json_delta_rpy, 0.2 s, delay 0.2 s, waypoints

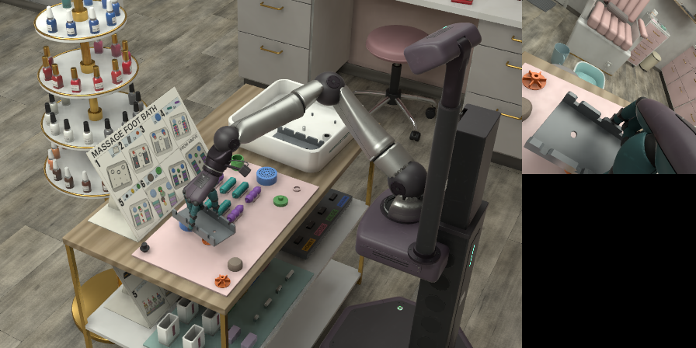R 521 374 96, 0 0 -100, 27 96 0, 55, tips 14 -1 125, 15 93 127, 6 44 65, -9 41 58, -21 40 53. Base. Camera -449 1700 1474, 41 -69 -60, -86 -51 0

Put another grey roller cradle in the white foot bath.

{"arm": {"position": {"x": -0.6, "y": -93.8, "z": 16.4}, "rotation": {"roll": -0.4, "pitch": 0.3, "yaw": -21.3}, "grip": 0.42, "thumb": {"thumb_x": 2.0, "thumb_y": 22.9, "thumb_z": 0.0}, "index": {"index_x": 0.2, "index_y": -14.0, "index_z": 1.9}, "middle": {"middle_x": 0.0, "middle_y": 0.5, "middle_z": -1.7}, "ring": {"ring_x": -1.0, "ring_y": 0.9, "ring_z": -1.8}, "little": {"little_x": 0.1, "little_y": 0.5, "little_z": -0.6}}, "base": {"forward": 0.1, "left": -0.2, "turn_left": 0.0}}
